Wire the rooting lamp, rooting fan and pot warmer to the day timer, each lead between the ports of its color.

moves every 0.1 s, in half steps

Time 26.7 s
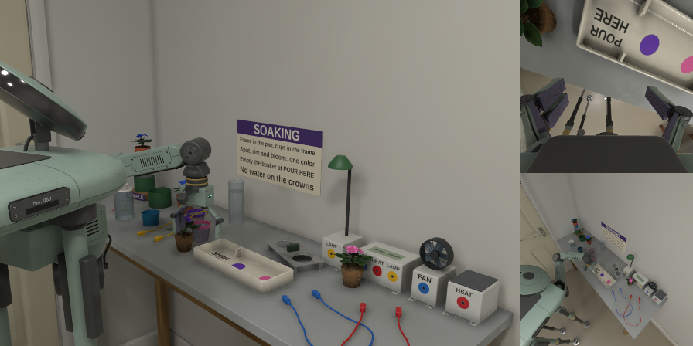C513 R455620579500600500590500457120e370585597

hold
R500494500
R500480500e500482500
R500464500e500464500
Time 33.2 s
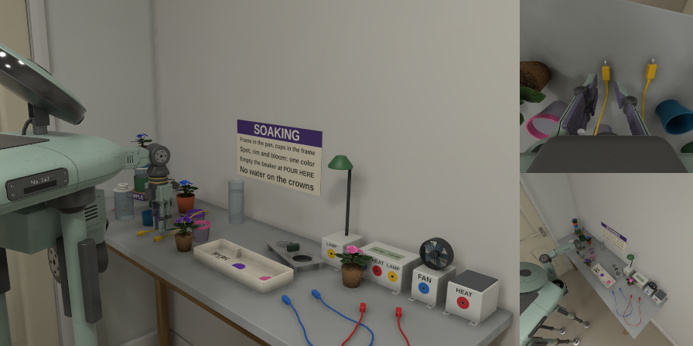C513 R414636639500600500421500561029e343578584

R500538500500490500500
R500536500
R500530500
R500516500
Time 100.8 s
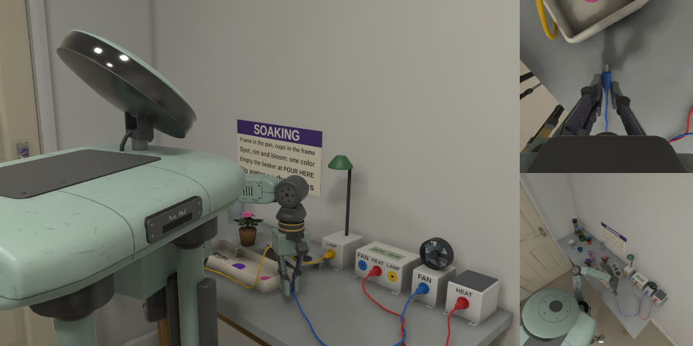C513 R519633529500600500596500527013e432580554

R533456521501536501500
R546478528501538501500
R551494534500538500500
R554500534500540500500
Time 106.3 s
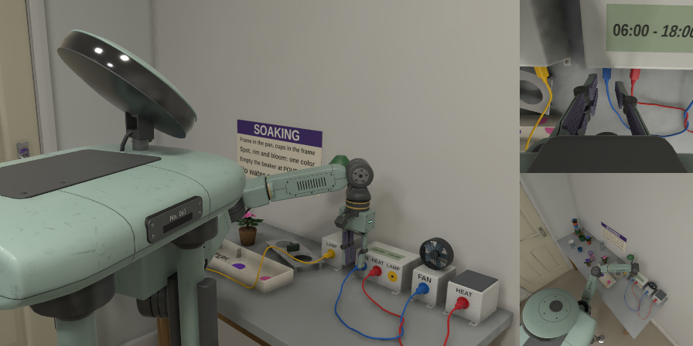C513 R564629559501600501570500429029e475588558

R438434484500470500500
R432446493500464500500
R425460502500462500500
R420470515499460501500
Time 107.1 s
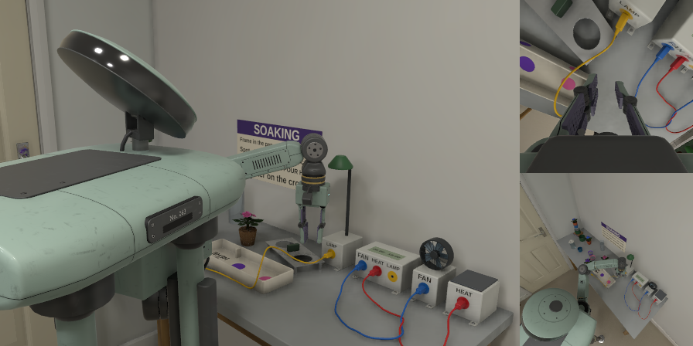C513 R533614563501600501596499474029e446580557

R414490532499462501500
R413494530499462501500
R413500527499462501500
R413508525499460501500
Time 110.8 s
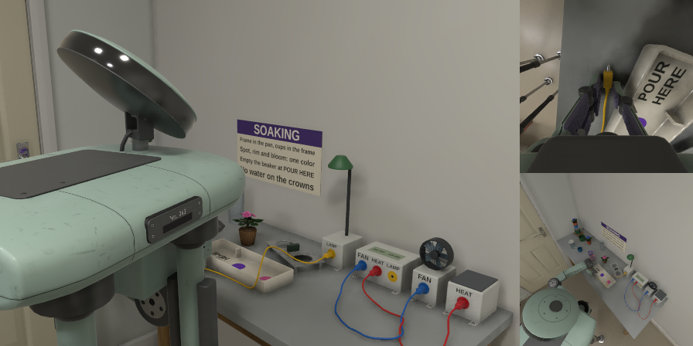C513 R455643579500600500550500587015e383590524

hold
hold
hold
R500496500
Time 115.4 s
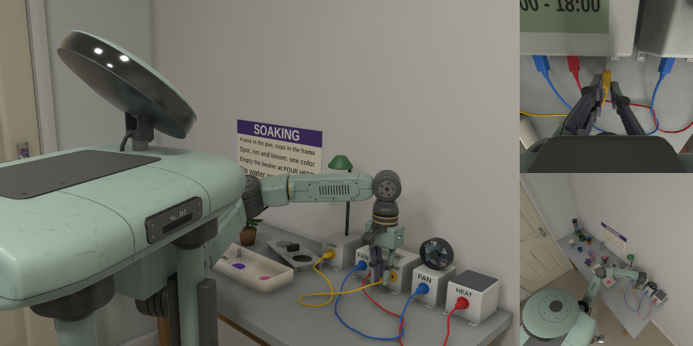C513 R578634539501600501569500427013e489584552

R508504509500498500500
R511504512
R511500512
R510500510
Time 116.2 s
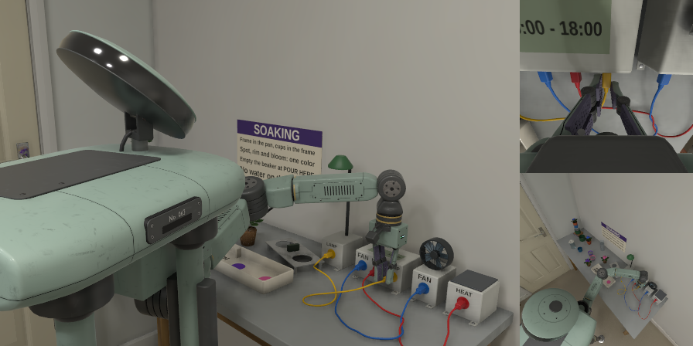C513 R581634542500600501569500428013e492585550

R521500519504500493500
R519500517
R518500516
hold
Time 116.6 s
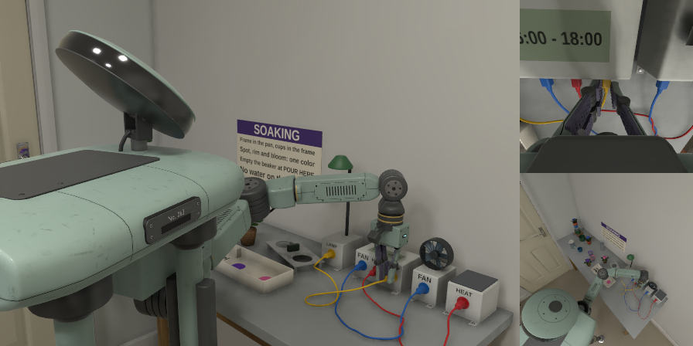C513 R583635543501600501569500428013e493585550

hold
R506500506504500496500
R499500499503500497500
R497500497
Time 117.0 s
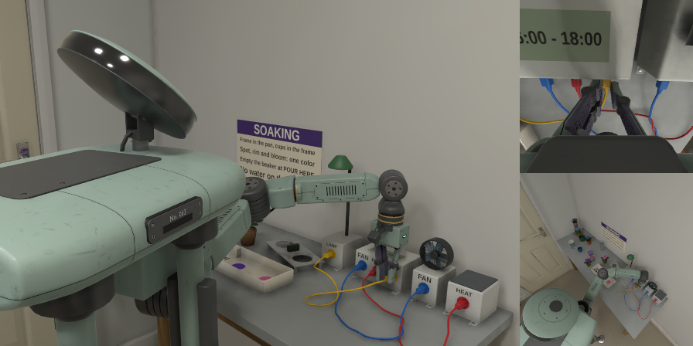C513 R583635543501600502569500428013e493585550

hold
R499498499500500500500
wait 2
R499498499499500501516
hold
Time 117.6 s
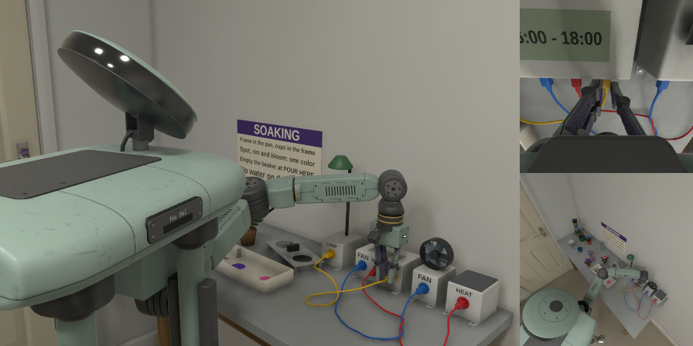C513 R583635543501600501569500428014e493585550

hold
hold
hold
hold
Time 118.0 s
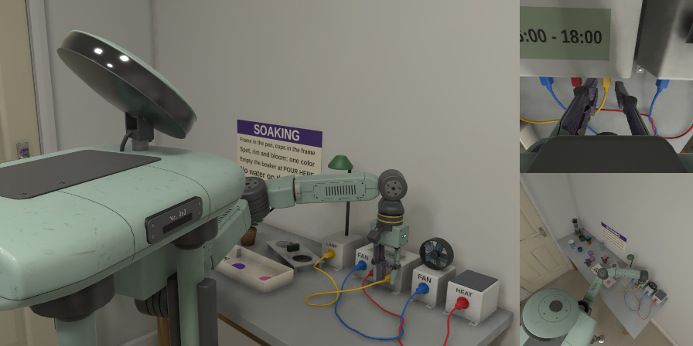C513 R582634543501600501569500428029e493585550

R499496499
R492480494
R482458487499498501540
R462432481499496501540
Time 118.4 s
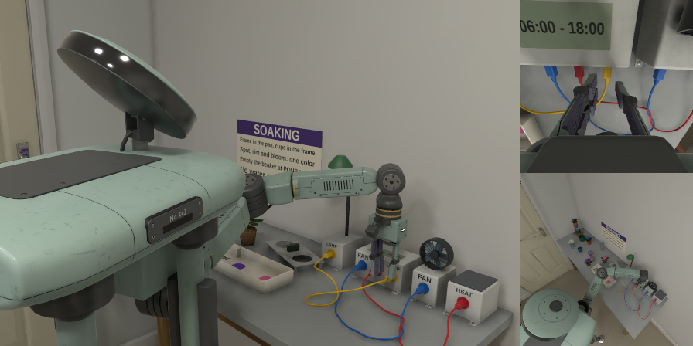C513 R580629541500600501570500428032e491583550

R442420483499494501540
R419426502499492501540
R407448525499490501540
R401468547499490501540
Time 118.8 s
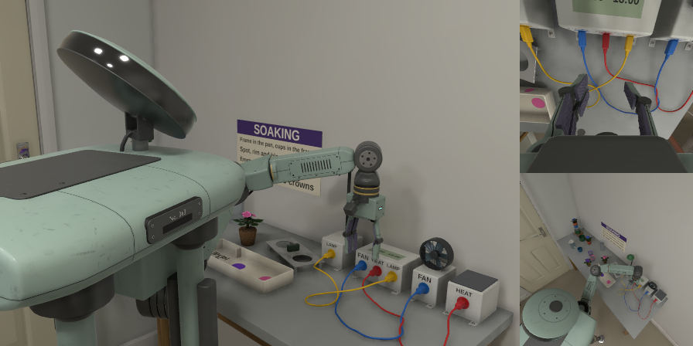C513 R563615543500600500574500433064e478575552

R399482560499490501540
R398488567499490501540
R402492565499490501540
R402492568500490500533
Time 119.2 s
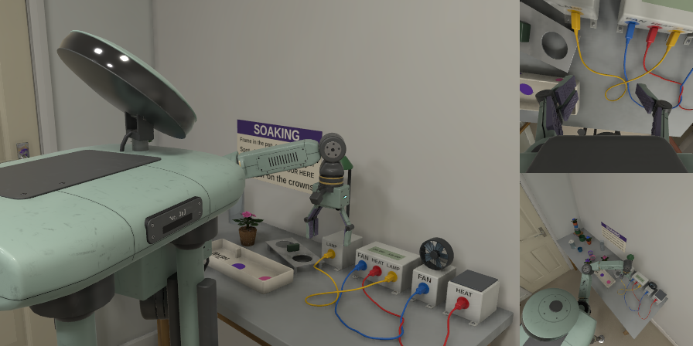C513 R543613556501600500579499438100e458576556

R405492574500490500500
R412492578501490499500e419506497
R419496583501490499500e431504494
R426496590500490500500
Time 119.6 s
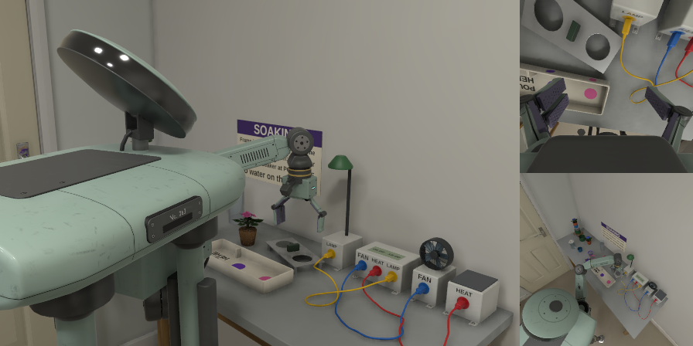C513 R525611573502600501583498444119e440577555

R431498596500490500500
R435498597501490501500
R434498599503490500500
R435496597503492500500
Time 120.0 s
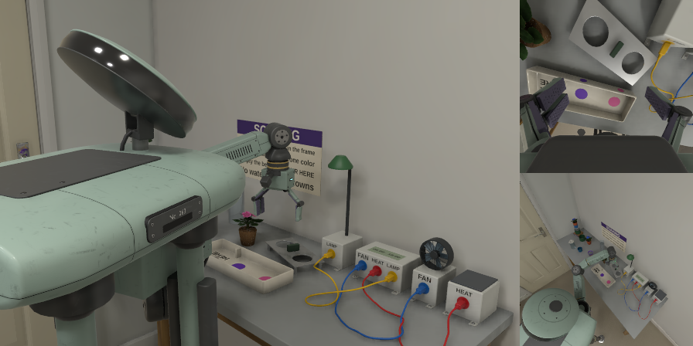C513 R511611593503600501586498450119e434579555

R435500597501490501500
R438504597501490501500
R438508600500490503500
R441512598500490503500
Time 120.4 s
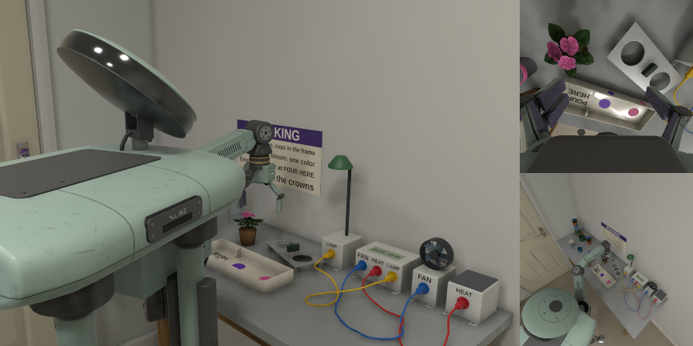C513 R498612614502600500590498456119e434581555

R447516595498492504500
R455518581500492503500
R469516560501494501500
R484510535
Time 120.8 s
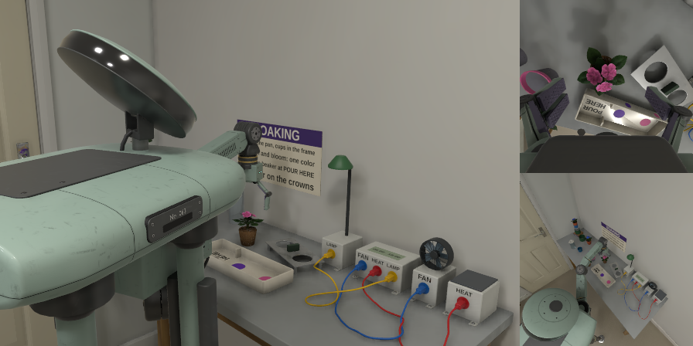C513 R489615628501600499592499460119e441582557

R495504515
hold
hold
hold
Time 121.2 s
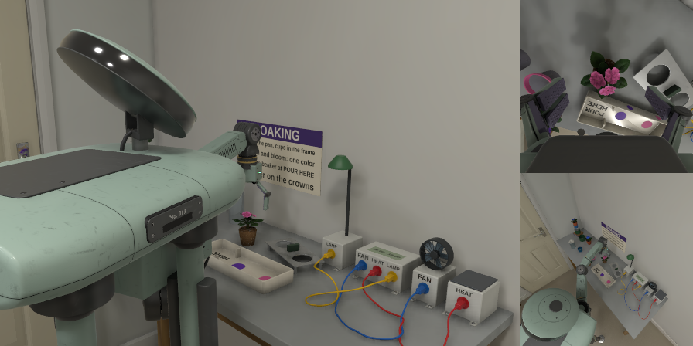C513 R489615629500600500592499460119e442582557

R500498500
R499498501501498501500
R487490510504492499500
R471482519506486497473
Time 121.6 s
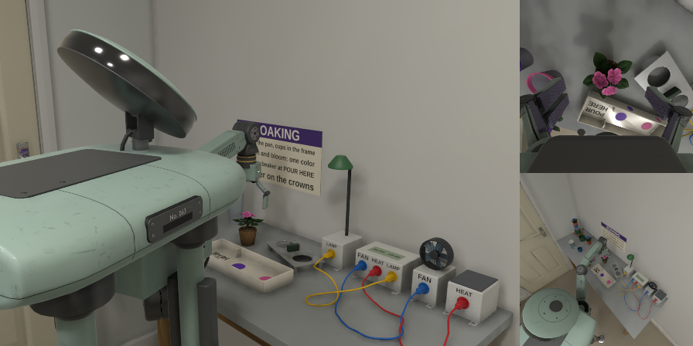C513 R487614631501600502593500464119e442582557

R454476530511478495500
R448478533517472492500
R444488534517468492500
R445498533514466495500
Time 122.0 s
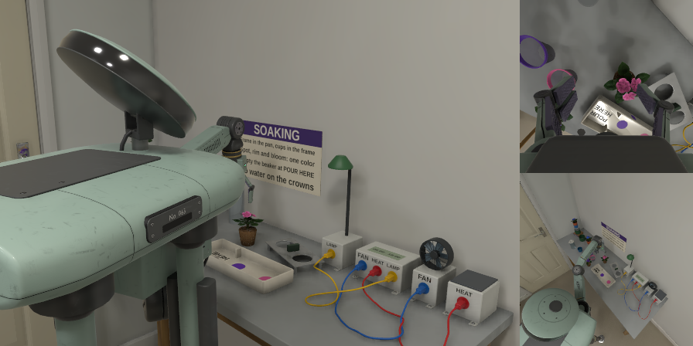C513 R476610637504599512599498483093e434580555

R448504533514464498500
R448504530514464500500
R445504530516464502500
R445504530516462502500
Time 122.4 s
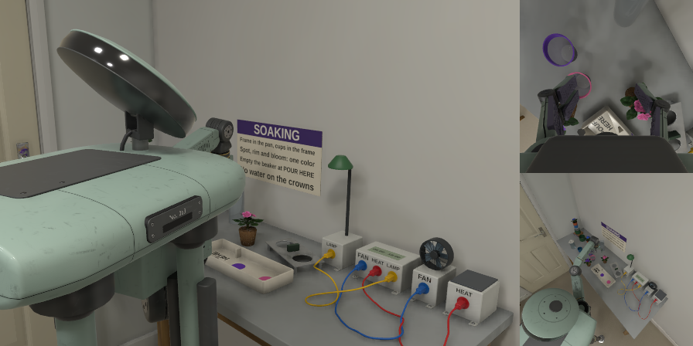C513 R465611644499597523600499509092e428580553

R448506530514464503500
R447506531515464505500
R444508531514464506500
R440512532514464506500
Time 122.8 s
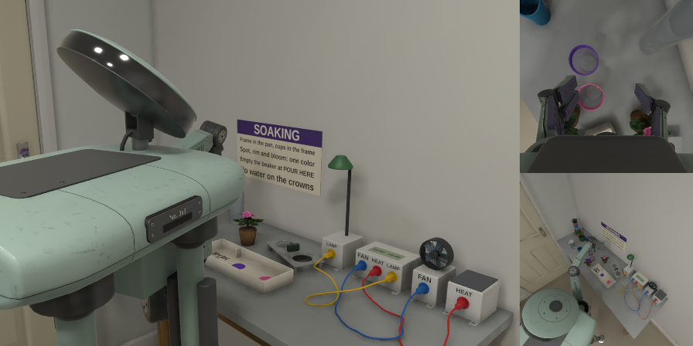C513 R454613650489594531594500535092e424580552

R433528536513466507500
R428544538513470507500
R437548532511476506500
R454538521507484504500
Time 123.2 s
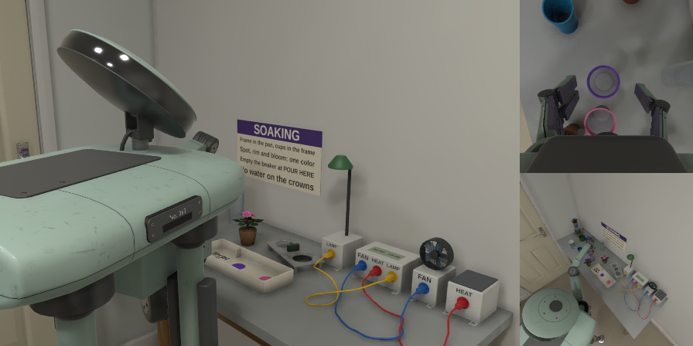C513 R440621657478591535585500553092e423584553

R476522512
hold
hold
hold
hold
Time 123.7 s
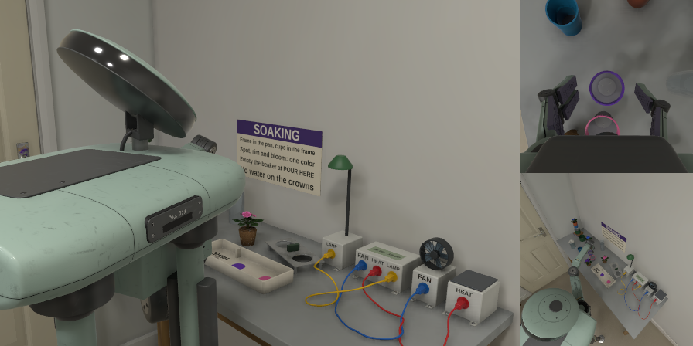C513 R438623658477591535584500554092e422585553

R500514500
R500530500
R500544500
R500542500
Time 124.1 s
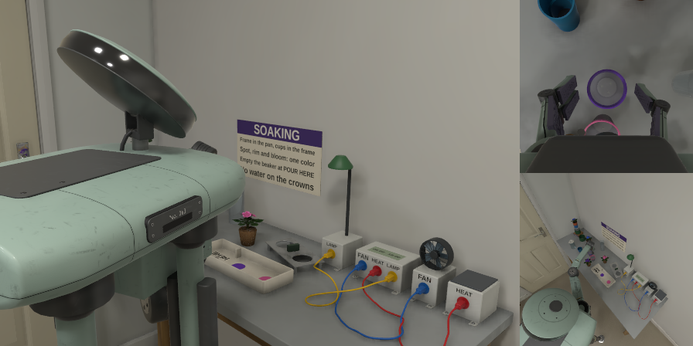C513 R438629658477591535584500554092e421587553

R500536500
R500528500501500499500
R500516500
hold
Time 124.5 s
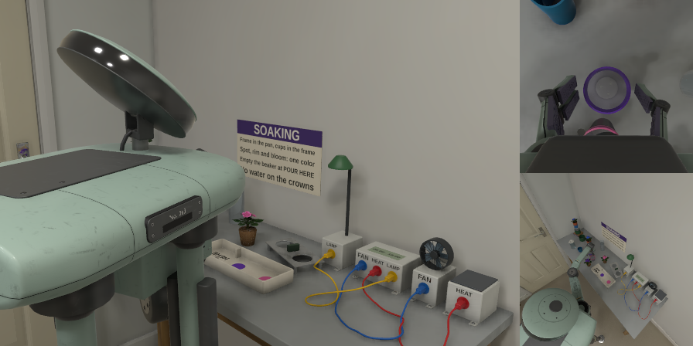C513 R438634658477591536584500554092e419590553

R500500500
R500500500500500500470
hold
hold
hold
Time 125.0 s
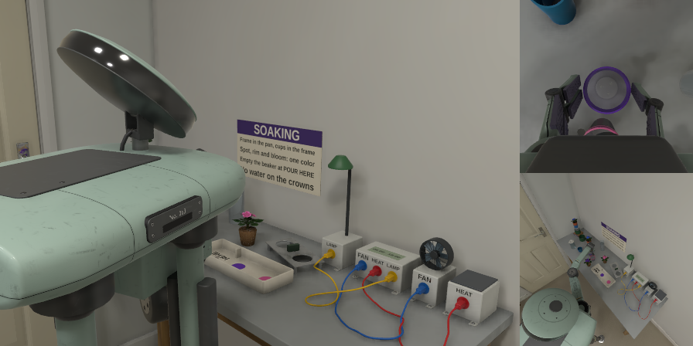C513 R438634658477591536584500554078e419590553

hold
hold
hold
hold
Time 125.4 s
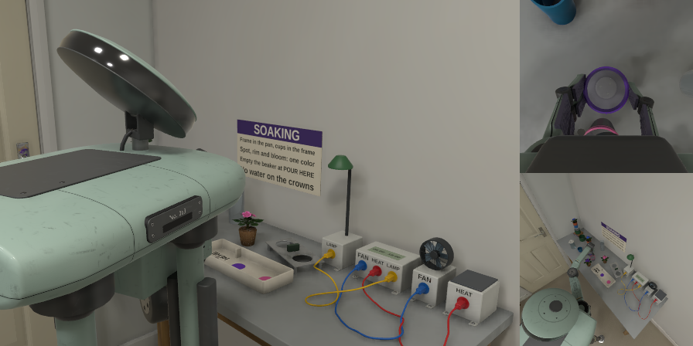C513 R438634658477591536584500554064e419590553

R500500503500500500497
R501492510
R504486521
R509486538
